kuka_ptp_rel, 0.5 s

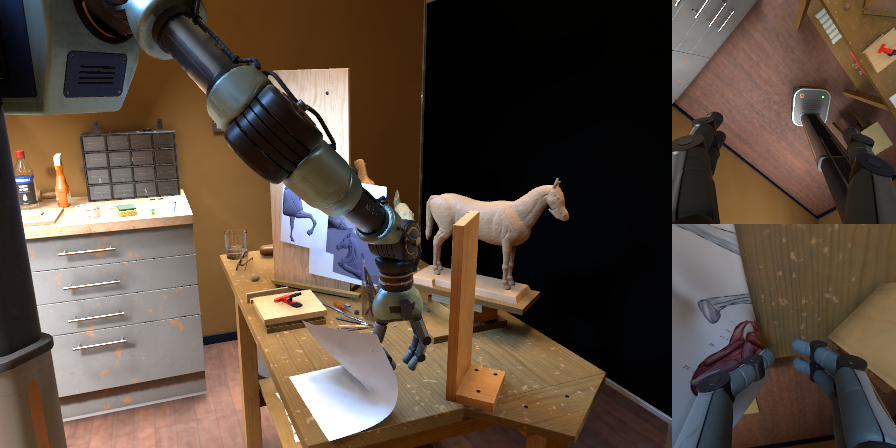R joints -27 51 76 55 -52 37, 259 -581 871, 4 -5 -100, 67 -74 7, 19, tips 0 -19 146, 12 17 147, -12 17 147. L joints 14 125 137 -55 76 -51, 315 326 1377, 0 0 -100, 0 -100 0, 126, tips 0 75 145, 12 -74 147, -12 -74 147. Torso joints 939. Camera -561 -846 1353, 87 42 -25, 43 -90 -1

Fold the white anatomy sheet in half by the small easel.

R: PTP_REL {A1 -4.92, A2 -0.94, A3 3.70, A4 -3.96, A5 4.77, A6 2.75}
R: GRIP(18.6)
L: PTP_REL {A1 0.02, A2 -0.15, A3 -0.03, A4 -0.09, A5 0.12, A6 0.04}
